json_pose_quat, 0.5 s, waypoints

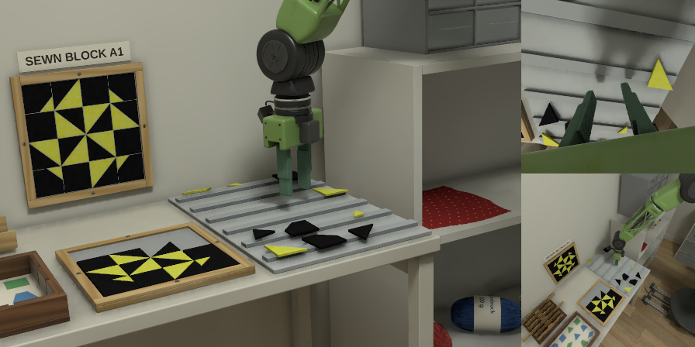R 856 -98 41, 1 1 -100, -18 -98 -1, 42. Base. Camera 241 1071 442, 49 -83 -27, -87 -49 -5
{"arm": {"position": [0.856, -0.098, 0.041], "rotation": [0.005, -0.996, 0.089, -0.004], "gripper": 0.042}, "base": [0.000, 0.000, 0.000]}

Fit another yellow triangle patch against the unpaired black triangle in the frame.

{"arm": {"position": [0.831, -0.178, 0.040], "rotation": [0.001, -0.996, -0.092, -0.003]}}
